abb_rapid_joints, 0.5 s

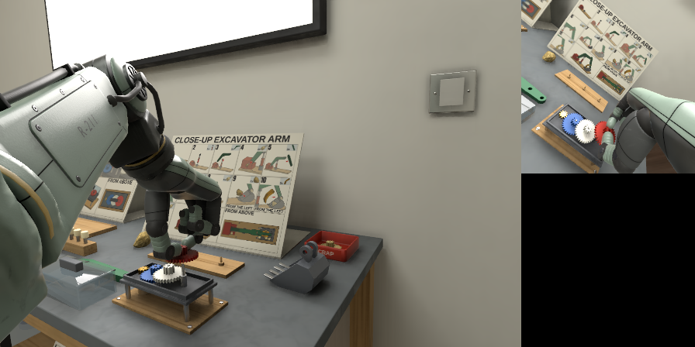R joints -48 -11 121 -22 -78 35, 399 263 92, 2 1 -100, 98 20 2, 1, tips 22 40 128, 25 68 130, 8 54 76, -13 51 68. Torso joints 730. Base. Camera 117 -130 280, 76 64 -14, 64 -77 -3
MoveAbsJ [-47.7,-10.9,120.8,-21.9,-78.2,34.8], vmax, fine, tool0;
g_MoveTo 1.4;
Set_thumb [22.4,40.3,127.9];
Set_index [24.5,67.8,130.2];
Set_middle [8.0,53.6,76.2];
Set_ring [-13.4,50.9,67.9];
Set_torso [730.0];
Set_base [0.0,0.0,0.0];

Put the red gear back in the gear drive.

MoveAbsJ [-47.7,-11.1,120.1,-21.8,-77.7,35.0], vmax, fine, tool0;
g_MoveTo 0.0;
Set_thumb [23.1,45.9,125.4];
Set_index [25.5,61.3,127.1];
Set_middle [8.1,53.2,76.5];
Set_ring [-13.4,50.5,68.2];
Set_base [0.1,0.0,0.0];
